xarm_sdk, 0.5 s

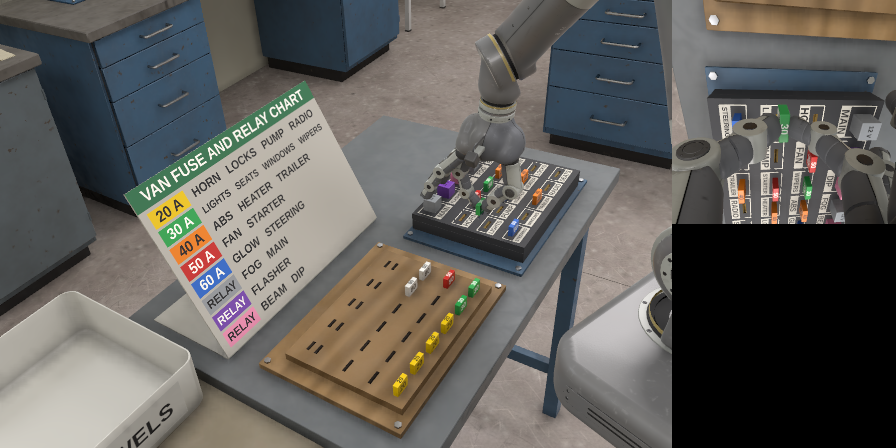R 505 -67 100, 9 4 -99, 94 34 10, 1, tips 0 -14 174, 30 96 176, 0 11 177, -30 95 177. Camera -207 689 799, 69 -43 -58, -58 -81 -9
arm.set_servo_cartesian([505.1, -66.9, 99.7, 174.1, -0.4, 109.8])
arm.set_gripper_position(8)
arm.move_thumb(0.0, -13.6, 174.4)
arm.move_index(30.3, 95.5, 176.2)
arm.move_middle(0.0, 11.0, 177.3)
arm.move_ring(-30.3, 95.0, 176.5)

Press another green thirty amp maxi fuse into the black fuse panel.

arm.set_servo_cartesian([517.1, -99.9, 66.6, 174.0, -0.1, 109.7])
arm.set_gripper_position(0)
arm.move_thumb(0.0, 18.1, 155.2)
arm.move_index(30.3, 95.4, 176.3)
arm.move_middle(0.0, -37.9, 141.7)
arm.move_ring(-30.3, 95.3, 176.0)
